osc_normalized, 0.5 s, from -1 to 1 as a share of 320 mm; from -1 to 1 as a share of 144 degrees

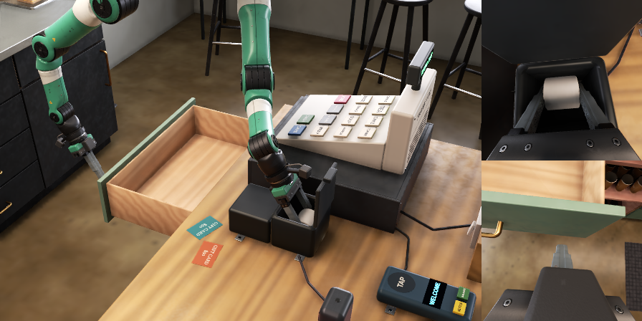R -114 -296 90, 37 31 -87, 65 -76 0, 0. L 521 117 241, 41 34 -84, 64 -77 0, 57. Base. Camera 1508 -505 1270, -74 33 -58, 41 91 -1

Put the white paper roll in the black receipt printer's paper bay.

[0.000, 0.000, 0.000, 0.000, 0.000, 0.000, 1.00, 0.002, 0.004, -0.012, 0.000, 0.000, 0.000, -0.30, 0.000, 0.000, 0.000]
